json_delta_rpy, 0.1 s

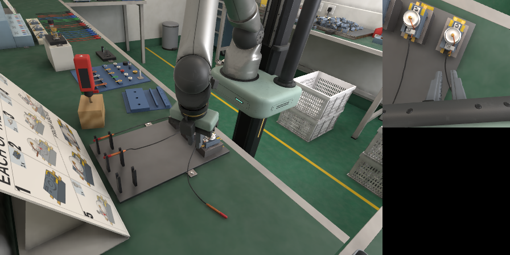R 448 249 83, -22 -11 -97, -45 89 0, 14. Base. Camera 772 632 503, -50 -63 -60, -82 57 8

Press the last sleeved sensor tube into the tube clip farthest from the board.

{"arm": {"position": {"x": -1.1, "y": -1.7, "z": -6.6}}}
